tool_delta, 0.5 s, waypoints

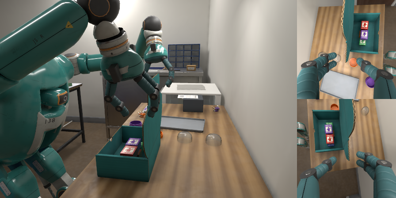R -28 142 467, 24 92 32, 95 -16 -26, 49, tips 0 -33 146, 12 32 147, -12 32 147. L 37 136 765, 9 91 -40, -98 16 13, 48, tips 0 33 145, 12 -32 147, -12 -32 146. Base. Camera 363, 0 24 97, 100 2 0

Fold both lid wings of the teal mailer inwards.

R504503516500500501484t500509500i500491500m500491500 L498502515503499498486t500492500i500508500m500508500 B500500500
